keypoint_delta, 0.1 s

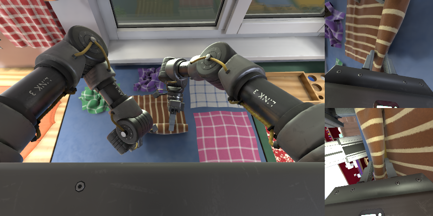R 38 660 256, -12 54 -83, -2 84 55, 33. L -92 660 252, 15 85 50, 4 50 -87, 26. Base. Head 0 62. Camera 1475, 0 88 47, 100 0 0

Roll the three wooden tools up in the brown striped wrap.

R500500500499503502499496497 L500501500500498503500503496 B500500500 E499500
